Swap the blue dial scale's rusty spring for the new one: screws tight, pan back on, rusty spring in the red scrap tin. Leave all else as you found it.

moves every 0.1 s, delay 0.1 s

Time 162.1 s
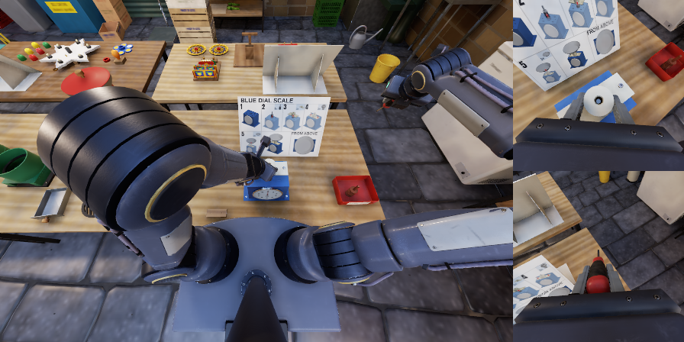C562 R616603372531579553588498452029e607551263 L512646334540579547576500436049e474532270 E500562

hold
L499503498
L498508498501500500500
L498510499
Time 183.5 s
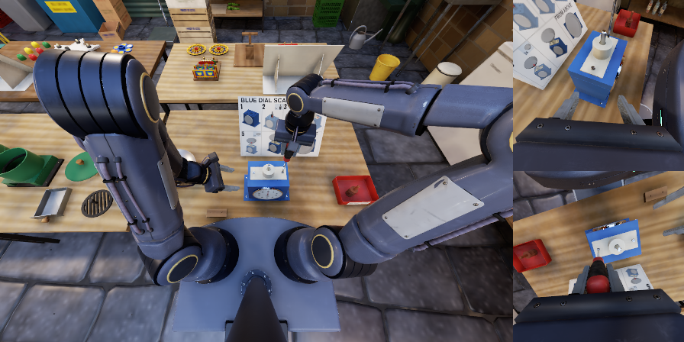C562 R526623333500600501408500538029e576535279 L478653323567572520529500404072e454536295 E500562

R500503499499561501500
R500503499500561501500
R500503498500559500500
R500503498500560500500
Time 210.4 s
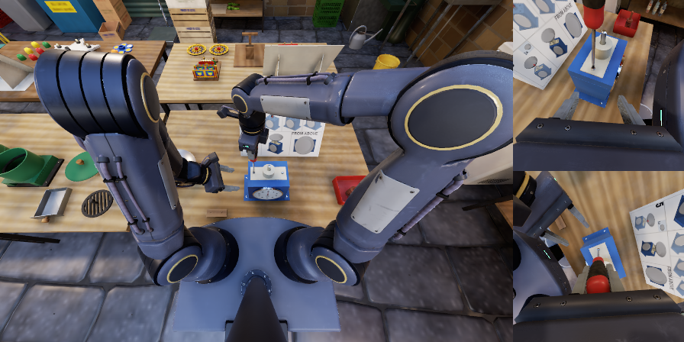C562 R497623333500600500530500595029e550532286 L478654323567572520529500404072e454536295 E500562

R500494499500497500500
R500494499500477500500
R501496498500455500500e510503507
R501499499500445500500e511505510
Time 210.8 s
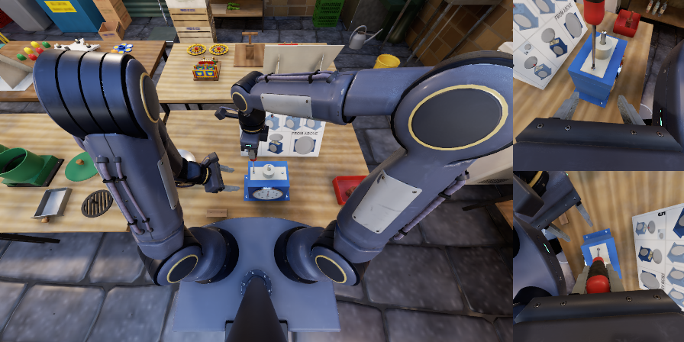C562 R497622332500600500500500600029e552533287 L478653322567572520529500404072e454536294 E500562

R500499499500442501500
R500499499500442501500
R500499499500441500500
R500500499500441500500
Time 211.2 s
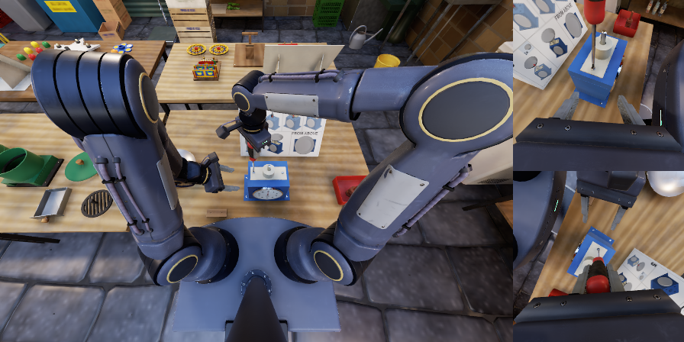C562 R497621332499600500426500567029e556534290 L478653322567572520529500404072e454536294 E500562

R500500499500441500500
R501500499500441500500
R501499499500441500500
R500499499500442500500e509507512
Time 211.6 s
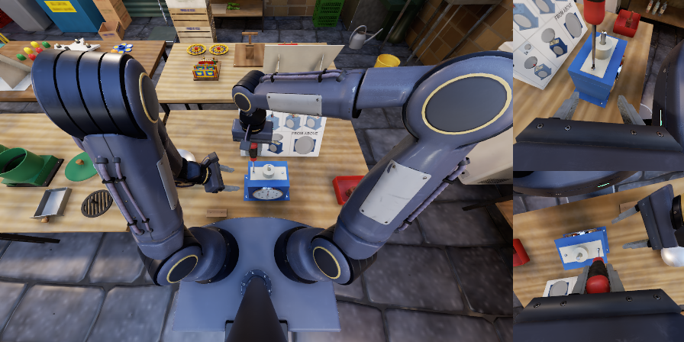C562 R497622332500600500401500490029e559536293 L478653322567572520529500404072e454536294 E500562

R500499499500441500500
R500500499500441500500
R500500498500442500500
R500499499500443500500
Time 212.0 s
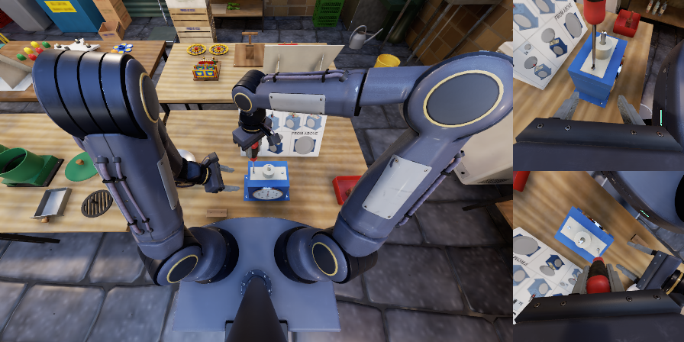C562 R497622332500600499434499425029e562539297 L478653322567572520529500404072e454536294 E500562

R500500499500442500500
R501500499500441500500e510511514
R501500499501442500500
R500499499500441500500
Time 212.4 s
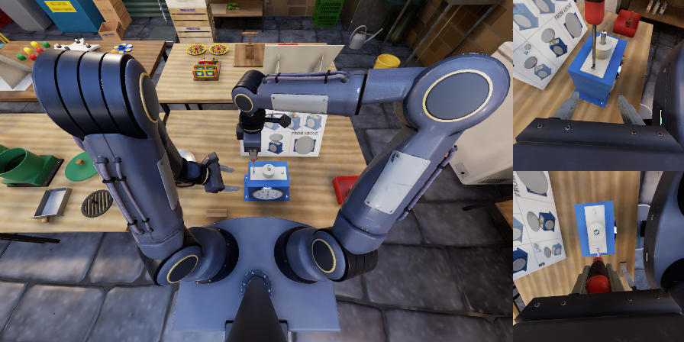C562 R497622332500600500522500402029e566544303 L478653322567572520529500404072e454536294 E500562

R500499499500442500500
R500499499500441500500
R500500499500441500500e509515515
R500500499500442500500
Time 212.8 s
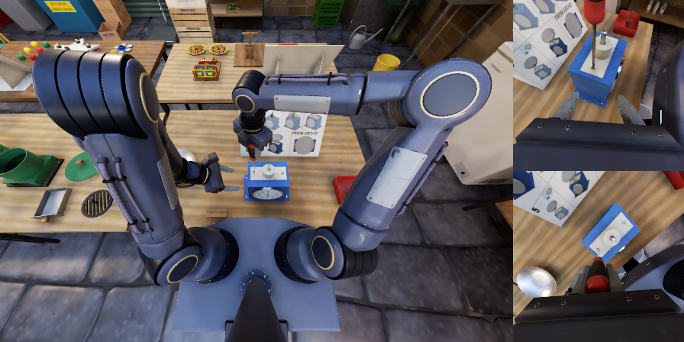C562 R497622332501600500581499442029e568547307 L478653322567572520529500404072e454536294 E500562

R500500499500442500500
R500499499500441500500
R500499499500443500500e507518516
R500499499500441501500
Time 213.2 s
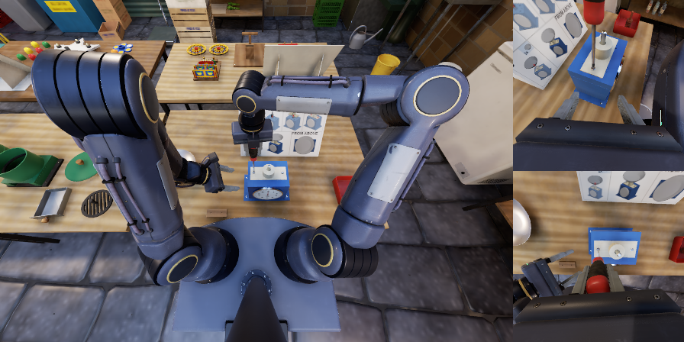C562 R497622333501600500595499531029e572555315 L478653322567572520529500404072e454536294 E500562

R501500499500441500500
R500500498500440500500
R500500498500445500500e503521515
R500501499500466500500
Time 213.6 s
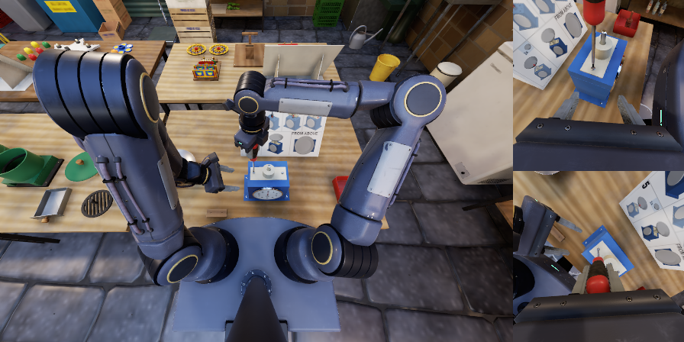C562 R497622332500600500542500591029e574563321 L478653322567572520529500404072e454536294 E500562

R500503499500486500500
R500504499
R500504499500504500500
R500503499500523500500
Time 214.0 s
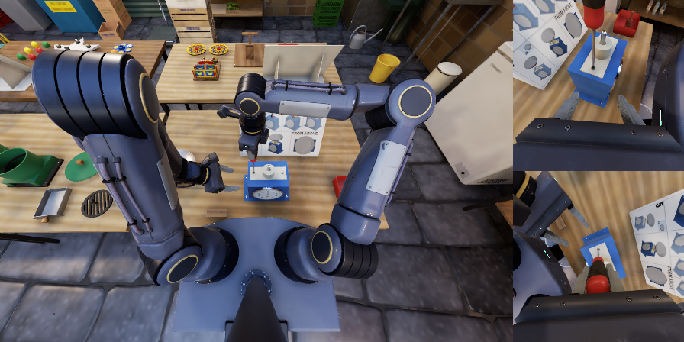C562 R497623333500600500532500595029e574565322 L478653322567572520529500404072e454536294 E500562

R500503499500544500500
R500503499500557500500
R500503499500560500500e496483487
R500503499500560500500
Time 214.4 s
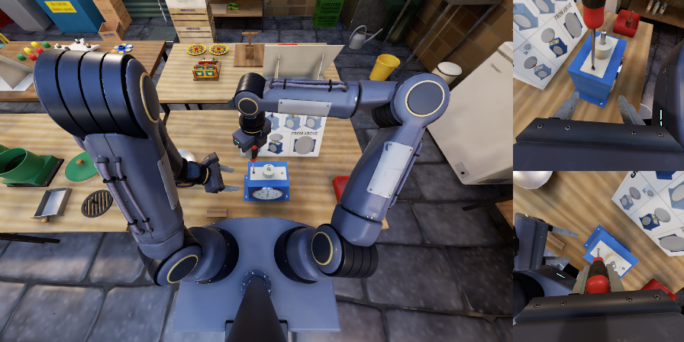C562 R496623333500600500586500551029e572558317 L478653322567572520529500404072e454536295 E500562

R500503499500559500500
R500503498500559500500
R501503498500559500500
R501503498500560500500e494487488
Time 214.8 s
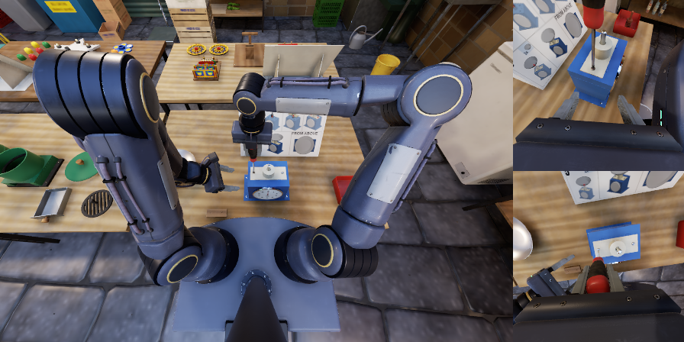C562 R497623333500600500596500471029e570550310 L478653323567572520529500404072e454536294 E500562

R500503499500560500500
R500503499499559500500
R500503499499561500500
R501503498500561500500
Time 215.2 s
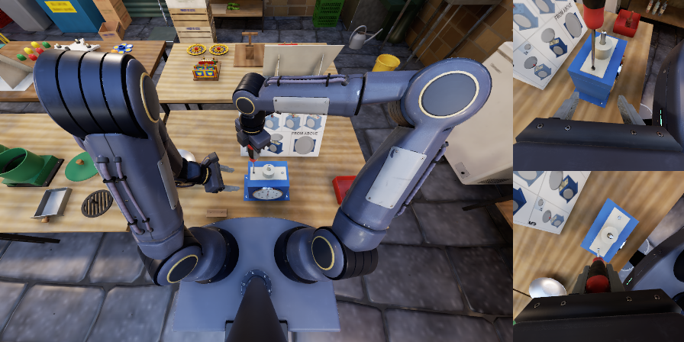C562 R496623333500600500542500409029e567545305 L478653322567572520529500404072e454536295 E500562

R500503498500560500500
R500503498499559500500
R500503499499559500500e492493492
R500503498499559500500
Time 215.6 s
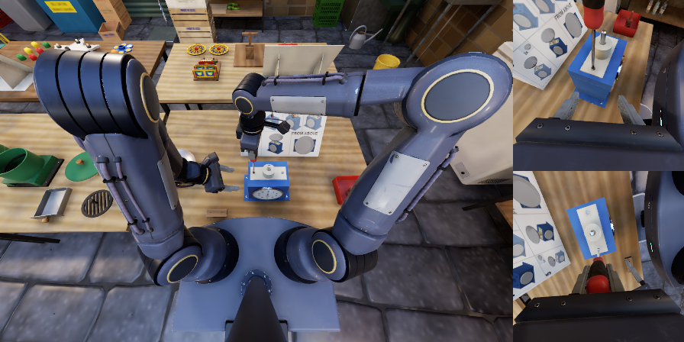C562 R496623333500600500462500408029e563541300 L478653323567572520529500404072e454536295 E500562

R500503498500560500500
R501503498500561500500
R501503498499559501500
R501503499499561501500
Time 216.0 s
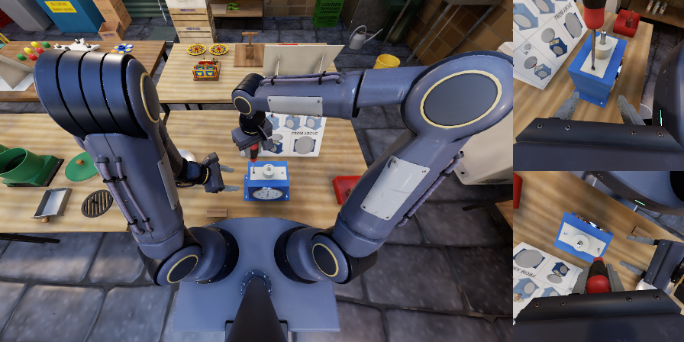C562 R497623333500600500405500467029e560537295 L478653323567572520529500404072e454536295 E500562

R500503498500560500500
R500503498500561500500e492496494
R500503498500560500500
R500503499499560501500
